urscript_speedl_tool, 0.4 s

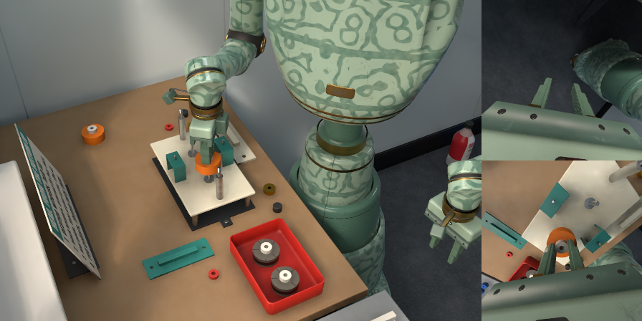R -73 922 983, -1 100 0, 18 1 98, 23. L 428 1021 794, 0 100 0, -56 0 83, 40. Base. Camera 1059, 0 69 72, 100 0 0

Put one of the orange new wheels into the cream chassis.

speedl(in_tool([-0.001, 0.002, 0.032, 0.00, 0.00, 0.00]), a=5) # right
rq_move(254) # right
speedl(in_tool([0.000, 0.000, 0.000, 0.00, 0.00, 0.00]), a=5) # left
rq_move(163) # left
set_base([0.000, 0.000, 0.000])
